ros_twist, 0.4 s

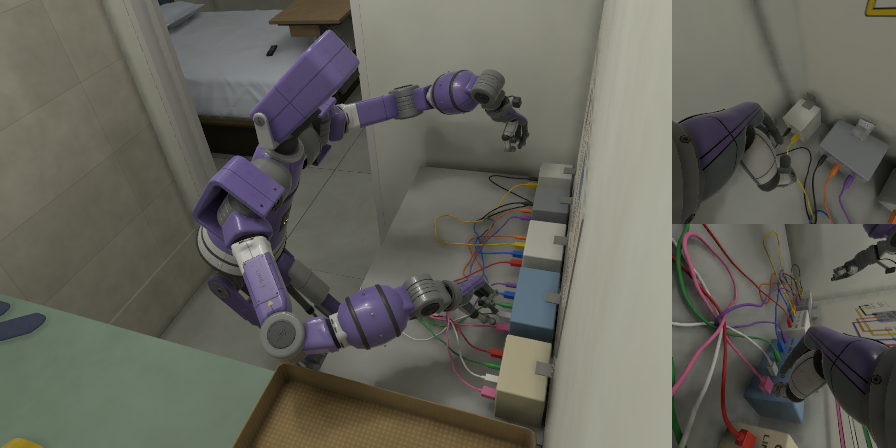R 623 -134 87, 68 4 -73, 0 100 5, 6, tips 15 31 124, 15 62 126, 6 43 74, -10 40 66. L 598 370 203, 10 -27 -96, -41 -89 21, 10, tips 18 -29 106, 18 -65 108, 6 -43 74, -10 -40 66. Base. Camera 721 -935 1015, -38 68 -62, 91 38 -15

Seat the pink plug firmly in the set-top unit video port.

right_twist: {linear: {x: -0.002, y: 0.000, z: -0.053}, angular: {x: -0.07, y: 0.00, z: 0.00}}
right_gripper: {position: 0.007}
right_thumb: {thumb_x: 0.000, thumb_y: 0.000, thumb_z: 0.000}
right_index: {index_x: 0.000, index_y: 0.000, index_z: 0.000}
right_middle: {middle_x: 0.000, middle_y: 0.000, middle_z: 0.000}
right_ring: {ring_x: 0.000, ring_y: 0.000, ring_z: 0.000}
left_twist: {linear: {x: 0.000, y: 0.000, z: 0.000}, angular: {x: 0.00, y: 0.00, z: 0.00}}
left_gripper: {position: 0.010}
left_thumb: {thumb_x: 0.000, thumb_y: 0.000, thumb_z: 0.000}
left_index: {index_x: 0.000, index_y: 0.000, index_z: 0.000}
left_middle: {middle_x: 0.000, middle_y: 0.000, middle_z: 0.000}
left_ring: {ring_x: 0.000, ring_y: 0.000, ring_z: 0.000}
cmd_vel: {linear: {x: 0.000, y: 0.000}, angular: {z: 0.000}}
